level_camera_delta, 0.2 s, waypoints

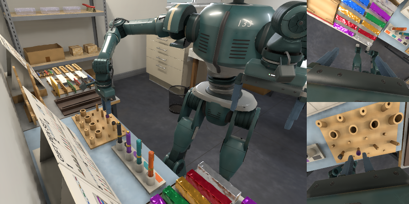R -203 488 755, 0 100 -1, -59 0 81, 28. L 260 254 387, 0 100 0, -80 0 60, 110. Base. Camera 1355, 1 51 86, 100 -2 0

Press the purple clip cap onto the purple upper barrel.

R498507502500500500500 L500500500 B500500500
